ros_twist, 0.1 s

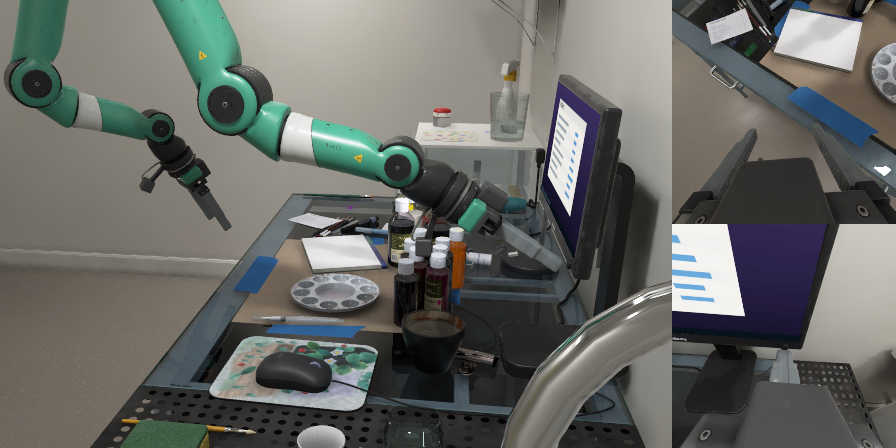R 407 -567 217, 63 -57 -53, -67 -74 0, 0. L 238 199 100, 48 0 -88, 0 -100 0, 80. Base. Camera -295 -1157 557, 50 81 -31, 85 -53 -1

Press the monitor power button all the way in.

right_twist: {linear: {x: 0.024, y: -0.020, z: -0.008}, angular: {x: 0.00, y: 0.00, z: 0.00}}
right_gripper: {position: 0.000}
left_twist: {linear: {x: 0.000, y: 0.000, z: 0.000}, angular: {x: 0.00, y: 0.00, z: 0.00}}
left_gripper: {position: 0.080}
cmd_vel: {linear: {x: 0.000, y: 0.000}, angular: {z: 0.00}}
